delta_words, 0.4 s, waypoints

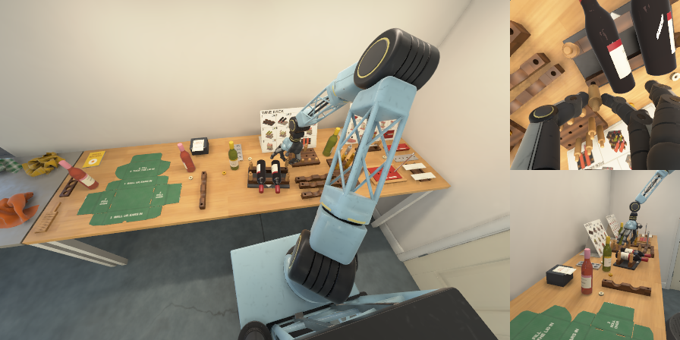R 204 788 710, -6 100 4, -85 -7 51, 17, tips 0 -22 175, 30 94 176, 0 19 177, -30 95 176. Base. Camera 922, 0 78 62, 100 0 0

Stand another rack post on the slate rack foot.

R left 1 down 19 close 14t500518492i500500500m500471487r500500500
